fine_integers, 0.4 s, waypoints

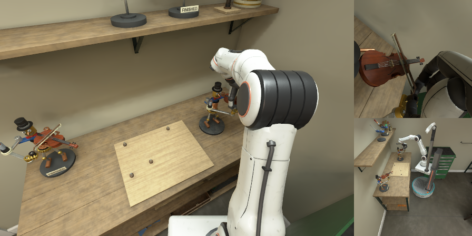R 641 -165 251, -22 -5 -97, 31 -95 -2, 5, tips 25 47 154, 26 82 157, 9 64 89, -14 61 80, -31 59 72. Base. Head 0 45. Camera 23 156 803, 71 0 -71, 0 -100 0
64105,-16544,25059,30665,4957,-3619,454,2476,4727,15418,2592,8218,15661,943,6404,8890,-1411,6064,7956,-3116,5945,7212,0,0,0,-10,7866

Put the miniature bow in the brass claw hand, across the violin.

64126,-16507,24363,30664,4955,-3610,0,2601,5185,15310,2666,7761,15520,945,6382,8945,-1418,6036,7976,-3040,5900,7282,2,-1,0,-7,7859
